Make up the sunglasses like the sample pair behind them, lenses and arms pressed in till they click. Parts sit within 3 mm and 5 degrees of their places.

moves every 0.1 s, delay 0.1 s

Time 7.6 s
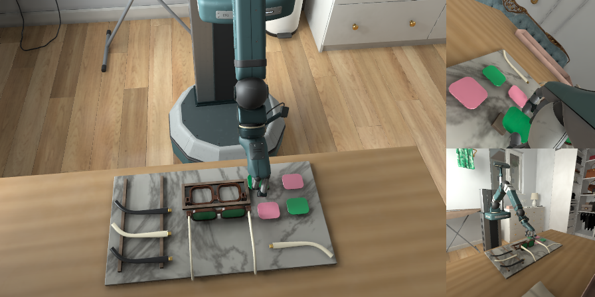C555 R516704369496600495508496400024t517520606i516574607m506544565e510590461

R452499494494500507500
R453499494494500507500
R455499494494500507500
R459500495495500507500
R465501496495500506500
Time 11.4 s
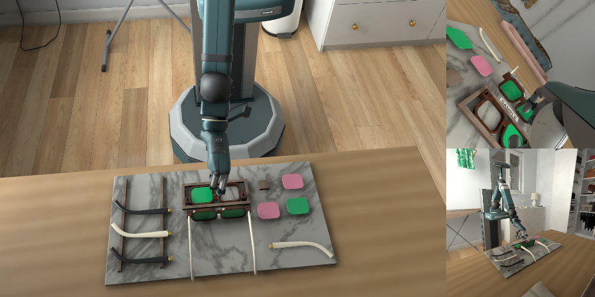C555 R497699367484597484512486402027t516517606i516576608m506543574e503587464

R549494490506500492500
R550496487505500493500
R549497485505500493500
R548497485506501493500
R547498485506501494500
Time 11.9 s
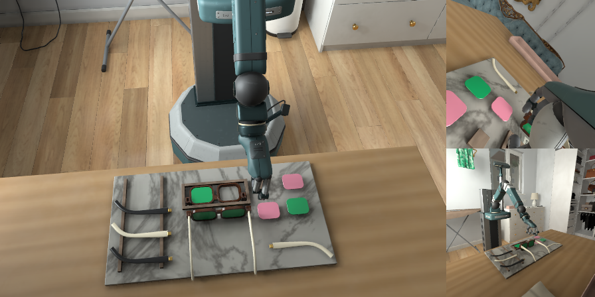C555 R522696362497600494510494401027t516517606i516576608m506543574e512589462

R545500486505501495500
R538505488504501496500
R529510491503501497500
R516513495501501498500
R506513499
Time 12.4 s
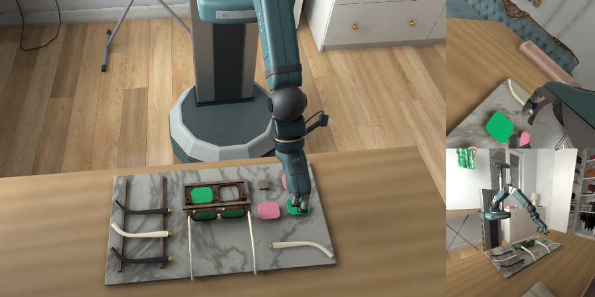C555 R544698355506600504508503400027t516517606i516576608m506543574e521600456

R501508500
R500504500500500500500
hold
hold
R500506500t499498501i499502500
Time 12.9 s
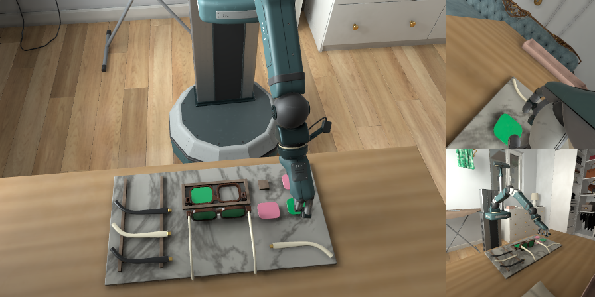C555 R545701355507600504508503400027t516517606i516576608m506543574e521601455

R500513500
R500517499
R499516499i500501500
R499513500
R500510501
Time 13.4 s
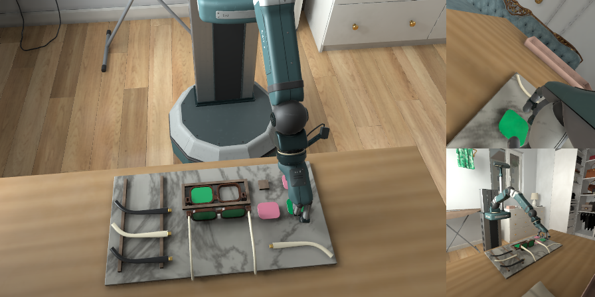C555 R544708354507600504508503400030t515515607i516578608m506543574e522606453

R500506500
hold
hold
hold
Rt501504499i501495500
hold
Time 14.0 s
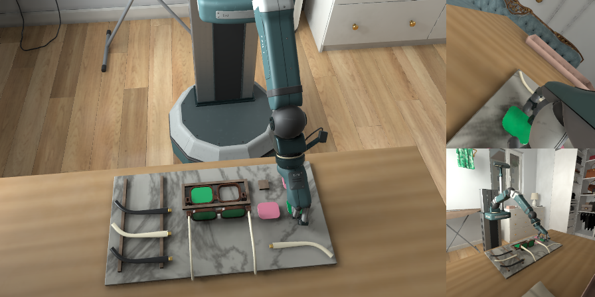C555 R544710355507600503508503400029t516516607i516577608m506543574e522607452

R500499500t501504499i501495500
Rt500505500i500495500
Rt500501500i499500500
Rt500501499i500498499
Rt500503499i500497499m500500497
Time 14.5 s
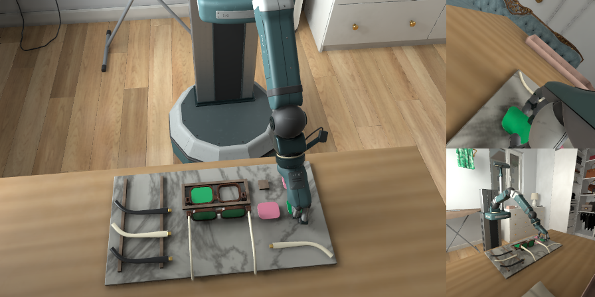C555 R544710355507600503508503400024t516519607i516573608m506543574e522607452

hold
Ri500496499m500500497
Rm500500497
Rm500500497
Rm500500497
hold
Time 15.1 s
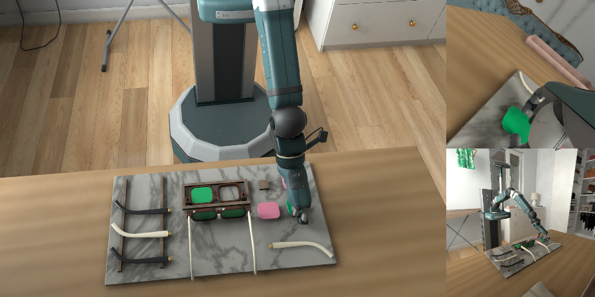C555 R544710355507600503508503400024t516519607i517573608m506543569e522607452

R497494503m500500497
R491483507499500501500
R479480515497500502500
R467489525495499503500m500501499
R458497529494499504500
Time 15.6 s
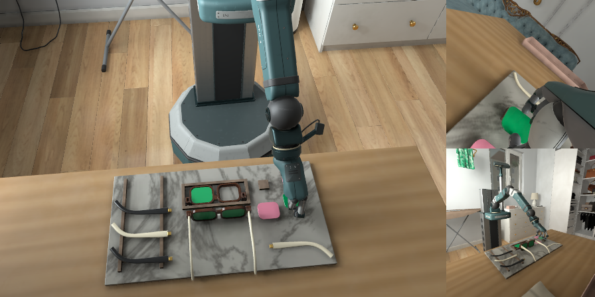C555 R540705358506600501508501400024t516519607i517573608m506543565e520600456

R454499528493500505500
R452499519493500506500
R451500505494500507500
R454500495494500507500
R459501493495501506500
